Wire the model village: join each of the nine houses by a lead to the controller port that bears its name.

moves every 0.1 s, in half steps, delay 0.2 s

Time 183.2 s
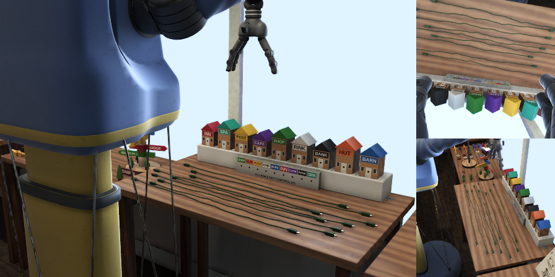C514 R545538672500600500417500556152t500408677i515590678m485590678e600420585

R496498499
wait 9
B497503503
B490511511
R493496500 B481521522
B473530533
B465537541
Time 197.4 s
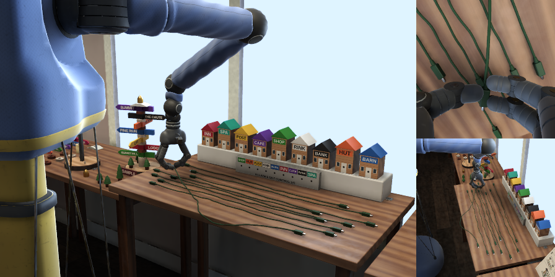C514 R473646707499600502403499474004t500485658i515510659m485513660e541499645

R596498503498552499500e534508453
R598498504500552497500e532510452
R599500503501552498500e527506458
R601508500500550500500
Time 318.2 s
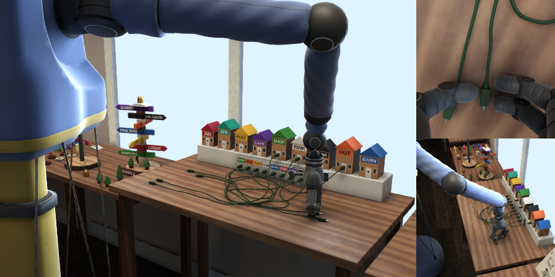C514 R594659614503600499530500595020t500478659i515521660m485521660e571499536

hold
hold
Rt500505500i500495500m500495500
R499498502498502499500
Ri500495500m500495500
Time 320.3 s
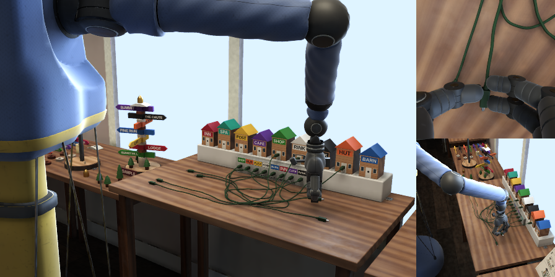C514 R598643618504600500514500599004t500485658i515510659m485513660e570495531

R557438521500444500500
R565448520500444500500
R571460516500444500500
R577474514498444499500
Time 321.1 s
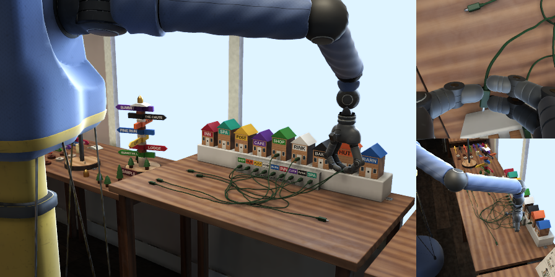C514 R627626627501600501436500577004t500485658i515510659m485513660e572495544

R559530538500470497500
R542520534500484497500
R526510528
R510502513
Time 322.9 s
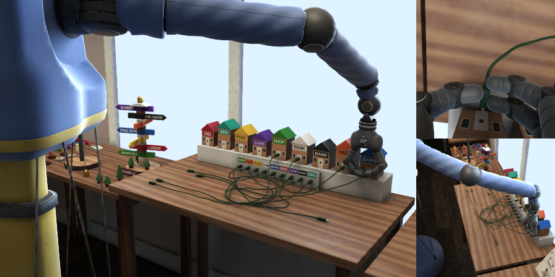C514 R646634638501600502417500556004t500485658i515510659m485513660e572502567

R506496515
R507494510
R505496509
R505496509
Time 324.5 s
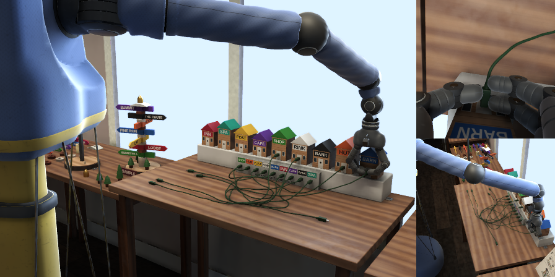C514 R650634643501600502417500555011t500482658i515516659m485517659e570504577

R488474493t500498500i500502501m500505501
R479458481500504500500
R464454462500516500500t500501500m500499500
R446460446502530501500t500501500i500499500e509474419
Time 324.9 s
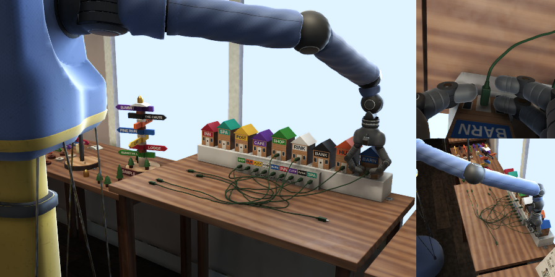C514 R649630642502600502417501556022t500477659i515521660m485523660e571502571

R433470446502542501500
R428482452500550503500m500499500
R426496461500552503500
R430504466500552503500
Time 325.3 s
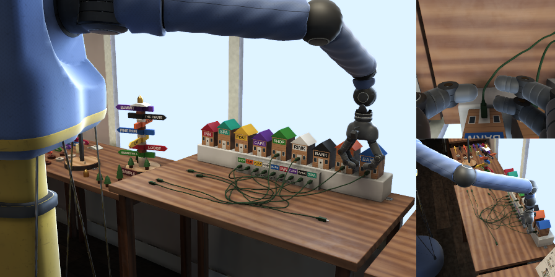C514 R636624631503600502436500577020t500478659i515521660m485521660e572496549

R435510463500552503500
R440514457499552502500
R445518453500552500500
R448522453502554501500
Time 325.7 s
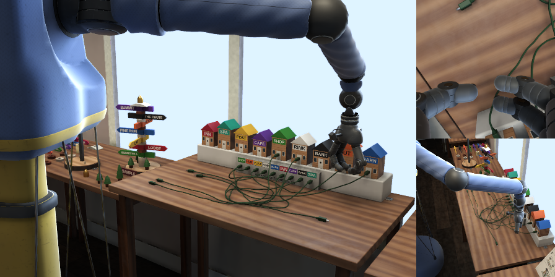C514 R623627623503600500470500595020t500478659i515520660m485521660e571494536

R451524452502554501500
R450528454500552503500
R451532455500552500500
R449536455500552500500
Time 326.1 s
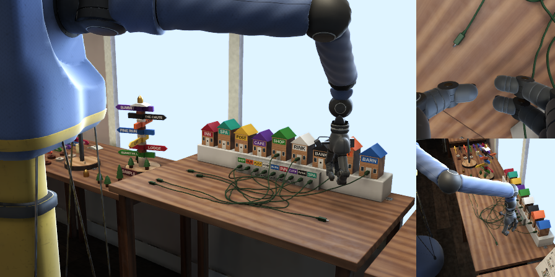C514 R613633613503600500510500600020t500478659i515520660m485521660e570493527

R444544457500550500500
R445550460500548500500
R453556469502538501500
R464558478502524501500
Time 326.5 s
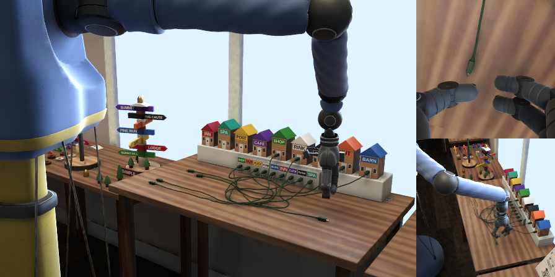C514 R602643604504600498546500589020t500478659i515520660m485521660e569492523

R478550486500512500500
R489536494
R495516496
hold
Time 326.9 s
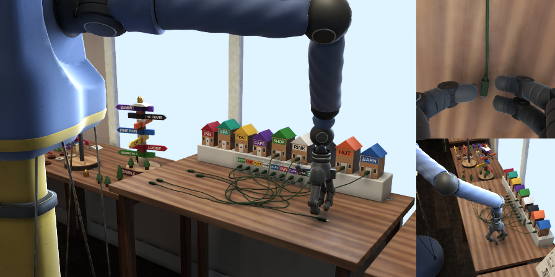C514 R597653601503600498556500583020t500478659i515520660m485521660e569494525

hold
hold
R500506500500502500500
R502514501502506501500
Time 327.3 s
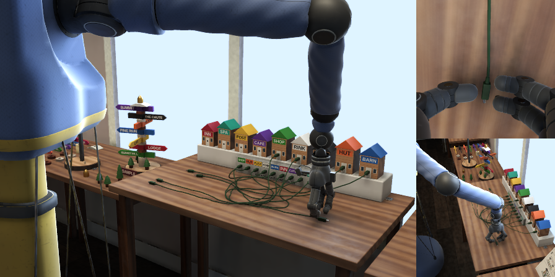C514 R597654601503600498556500583020t500478659i515520660m485521660e569495525

R502518501
R498518499500502500500
R496514499
R497508500
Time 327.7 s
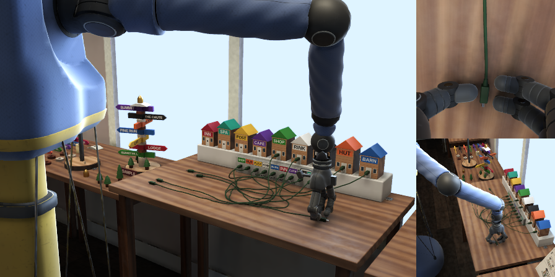C514 R598659601502600498558500581020t500478659i515520660m485521660e570497528

R498500499
hold
hold
R497496498t500503500i500496500m500496500
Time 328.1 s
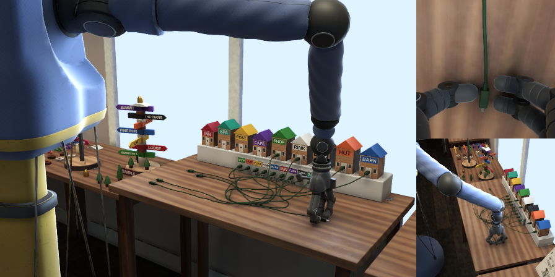C514 R598660601503600498558500581020t500478658i515520660m485521660e570497529

R498494496498500499500t500504500m500495500
Rt500504500i500495500m500495500
R498494499t500504500i500495500m500495500
Rt500503500i500495500m500495500
Rt500503500i500495500m500495500
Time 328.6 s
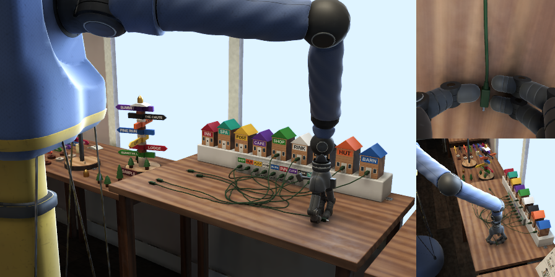C514 R598660601503600498558500581011t500482658i515516660m485516660e570497529

Rt500498500i500495500m500500499
Rt500506497i500496498m500495497
Rt500512493i500491495m500490495
Rt500517489i500488492m500486492
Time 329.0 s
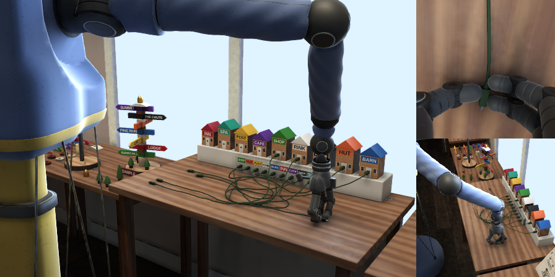C514 R598659601503600498558500581007t500482659i515511660m485514660e570497529

Rt500516490m500486493
R497492500
R494476508m500486493
R489456517500496500500
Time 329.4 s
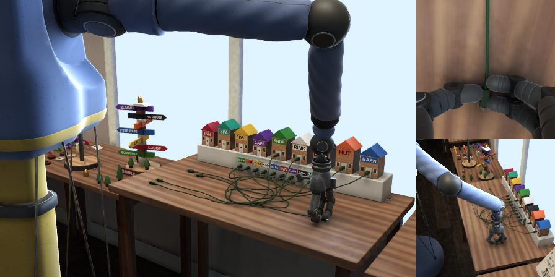C514 R598660601503600498558500581004t500485658i515510659m485513660e570497528

R488438531500484500500t500516490
R492430547500470500500
R496430555499458502500
R497434556499450502500
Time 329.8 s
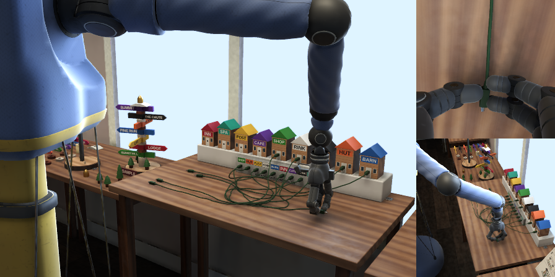C514 R596650606503600498551500586004t500485658i515510659m485513660e569494526

R503440555500448500500
R505444552500448500500
R508448552500448500500
R511452551500446500500
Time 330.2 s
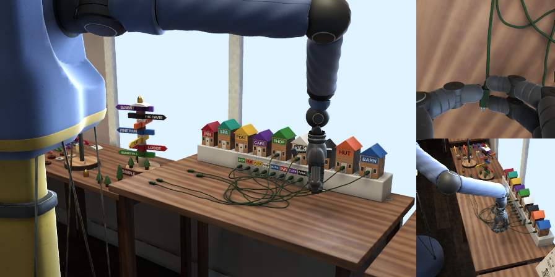C514 R597637618503600499517500598004t500485658i515510659m485513660e570494529

R514458554500446500500
R515464557500446500500
R514474561500448500500e511502561
R510484566500448500500
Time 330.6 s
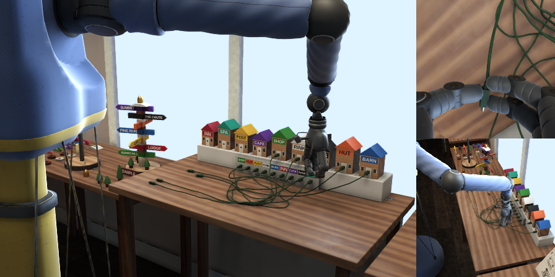C514 R599628628503600500482500598004t500485658i515510659m485513660e571495534

R508490579500442500500
R505502579498444499500
R504516574498448499500
R507524576500452500500e499514590
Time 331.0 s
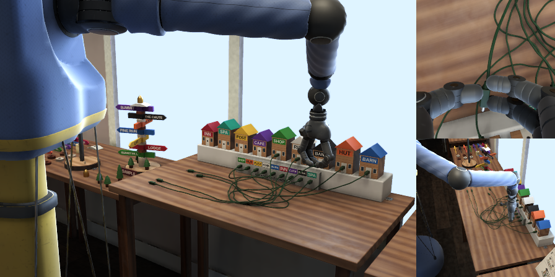C514 R602625645501600501441500581004t500485658i515510659m485513660e572496550

R514526571501462498500
R520522563501474498500
R519518545
R514510531
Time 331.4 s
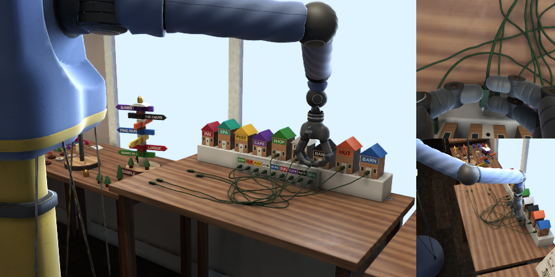C514 R605631661501600501419500558004t500485658i515510659m485513660e572499568

R509502515501500498500
hold
hold
hold
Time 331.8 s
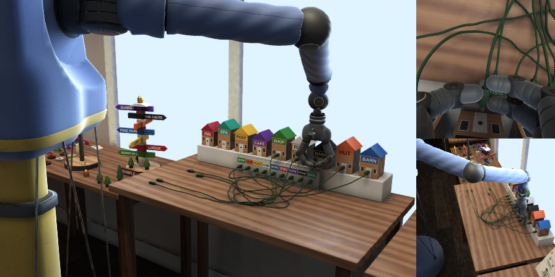C514 R608634667501600501417500556004t500485658i515510659m485513660e571501573

hold
hold
hold
hold
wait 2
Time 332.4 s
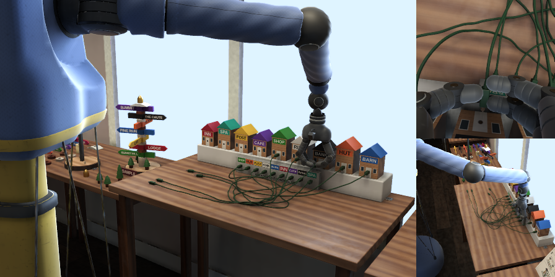C514 R608634667501600501417500556004t500485658i515510659m485513660e571501573

hold
R505496506497494500500
R511494511495492504500
R511494516495494504500
R509496515
R507496510
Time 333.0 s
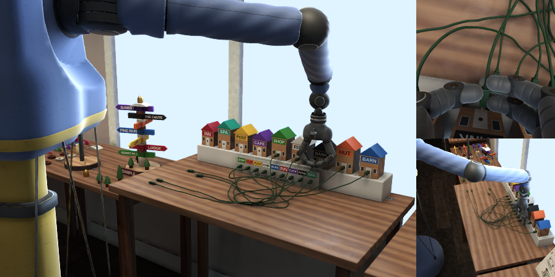C514 R610634668499600499415500553004t500485658i515510659m485513660e570502579

R507496508
R505496509
R509496512
R509494515
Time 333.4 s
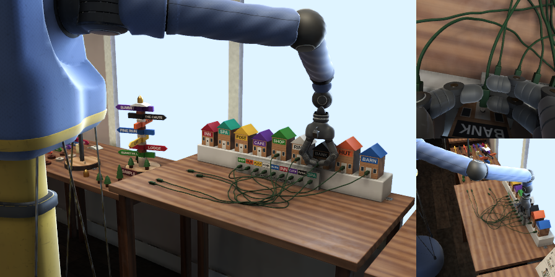C514 R612634671499600498415500552004t500485658i515510659m485513660e570502583

R509494515
R509494512501500498500
hold
hold
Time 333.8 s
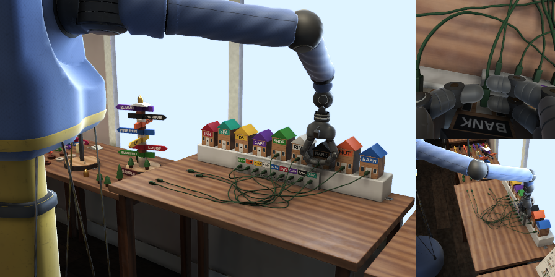C514 R613634673499600498415500552004t500486658i515510659m485513660e569503585

R500496503t500514491i500489494m500486493
R497496500t500506495i500497497m500495496
R498494499t500496500i500507500m500504499
R498494499t500492501i500510501m500507500
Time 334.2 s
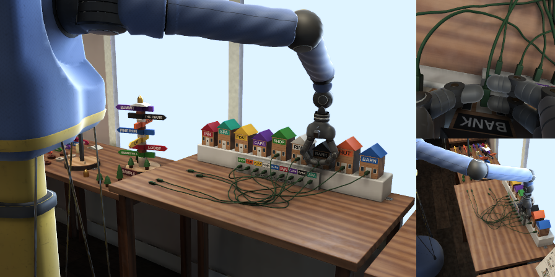C514 R613634673500600499415500552004t500486658i515511659m485513660e569503584

Rt500492501i500510501m500507500
R496490499t500493501i500506501m500506501
R489474491i500502500m500505500
R480456480t500497500m500503500
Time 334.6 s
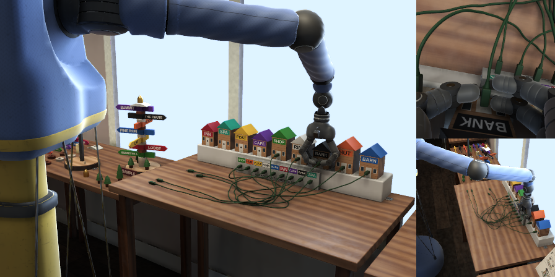C514 R613634673500600499415500552019t500478659i515520660m485520660e569502584

R459452456500494500500t500500499m500499500
R432458440500486500500t500502500
R407470447499474502500e507480435
R392484470499464502500
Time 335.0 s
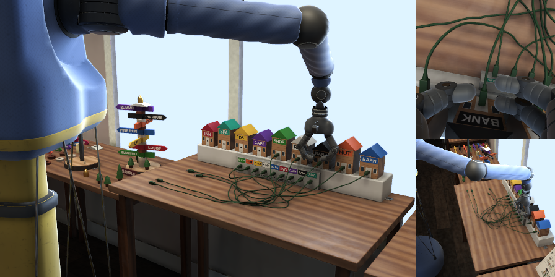C514 R607626666500600499413501550024t500476658i515521660m485522660e572498570

R386494504502458501500t500501500
R388498528500454503500
R393500541499452502500
R399500546500452500500e497502550
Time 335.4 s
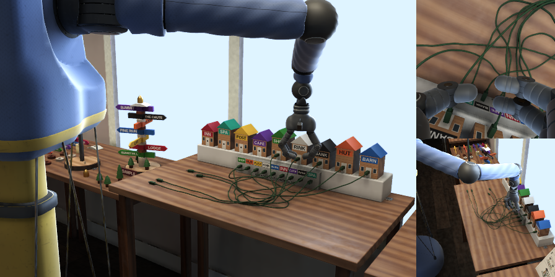C514 R585623663501600500403501525021t500478659i515521660m485521660e572496564

R405500548502450501500e495502552
R408498548502450501500e494504554
R411502547502450501500e492508560
R410506552500450503500e490510563
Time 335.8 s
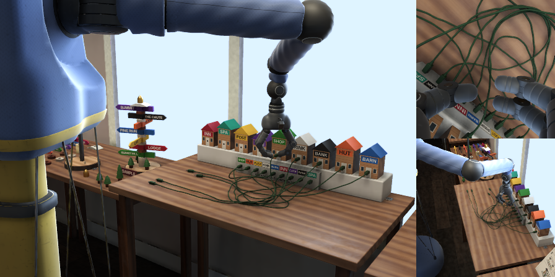C514 R565624673501600500401501488021t500478659i515521660m485521660e571496574

R410508552500450503500e488510569
R410512552502450501500e486508567
R413514551502450501500
R413518551502450501500
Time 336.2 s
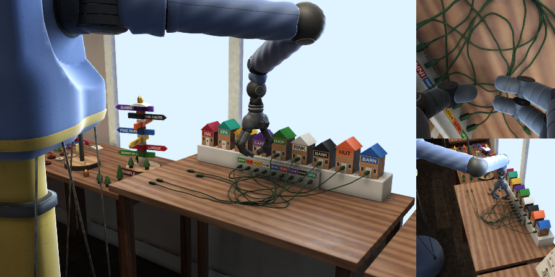C514 R546626684500600501412500452021t500478659i515521660m485521660e569498589

R413522551502452501500
R411528553502454501500
R411534553502454501500e467522583
R410540555502456501500e463520585
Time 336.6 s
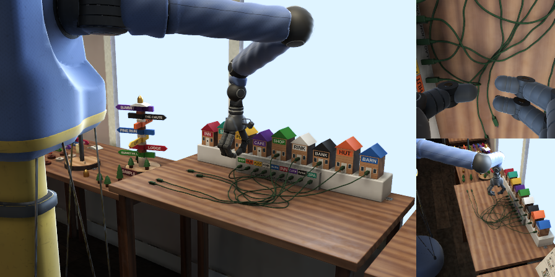C514 R527631695499600501435500424021t500478659i515521660m485521660e563501606

R410546555503460502500e458528584
R413554551502464501500e455538579
R426556544502476501500e455538571
R442556533
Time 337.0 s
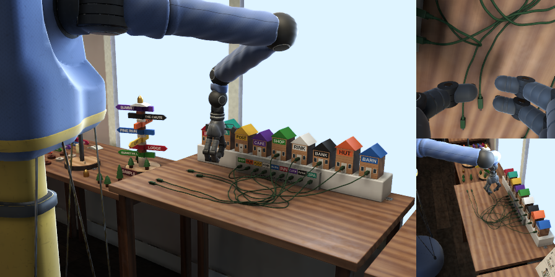C514 R509642707497600501462499407021t500478659i515521660m485521660e554507624

R465546519
R482534507
R494518501
hold
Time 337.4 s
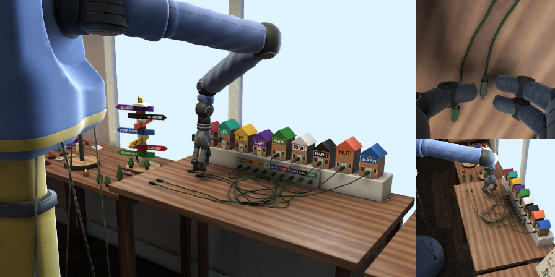C514 R498653714497600500469499405021t500478659i515521660m485521660e548513633

hold
R497496498
hold
R498496499500498500500
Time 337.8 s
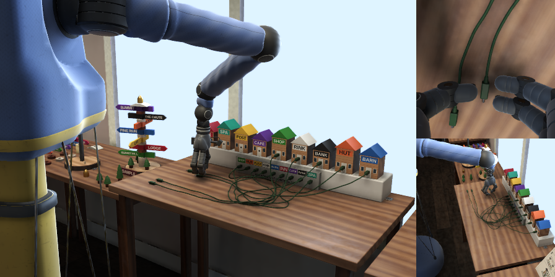C514 R498655714497600501469500405021t500478659i515521660m485521660e548514633

R498502499500500500500
R498510499500504500500
R497518498
R497520498
